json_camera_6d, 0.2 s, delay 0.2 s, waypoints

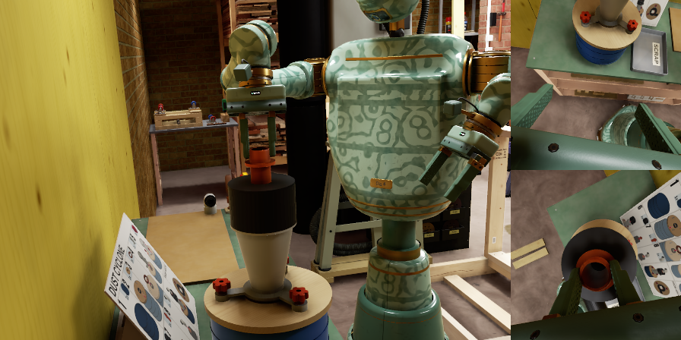R 8 -36 928, 6 100 -6, -100 6 4, 37. L 358 31 958, -55 82 15, -7 -23 97, 110. Base. Camera 1436, -6 -97 -24
{"right": {"position": [0.008, -0.036, 0.928], "rotation": [-0.042, -0.059, -0.997, -0.997, 0.061, 0.038], "gripper": 0.037}, "left": {"position": [0.358, 0.031, 0.958], "rotation": [-0.832, -0.525, -0.178, -0.066, -0.226, 0.972], "gripper": 0.110}, "base": [0.000, 0.000, 0.000]}

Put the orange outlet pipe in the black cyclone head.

{"right": {"position": [0.010, -0.003, 0.937], "rotation": [-0.044, -0.056, -0.997, -0.997, 0.071, 0.040], "gripper": 0.025}, "left": {"position": [0.358, 0.032, 0.958], "rotation": [-0.833, -0.524, -0.178, -0.066, -0.226, 0.972], "gripper": 0.110}, "base": [0.000, 0.001, 0.001]}
